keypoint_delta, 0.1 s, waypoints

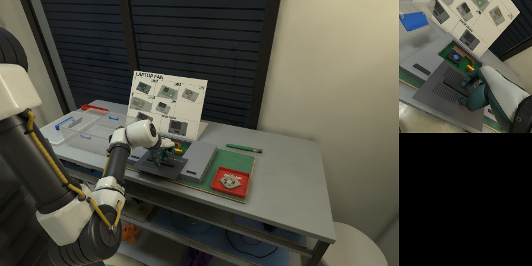R -146 544 641, 0 100 0, 35 0 94, 23, tips 15 28 124, 24 66 125, 6 65 125, -10 40 66, -21 39 59. Base. Camera 1406, 1 54 84, 100 -1 0

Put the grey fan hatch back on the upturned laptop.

R500501500501499504497499496t500502500i500498500m500498500r500500499l500500499 B500500500
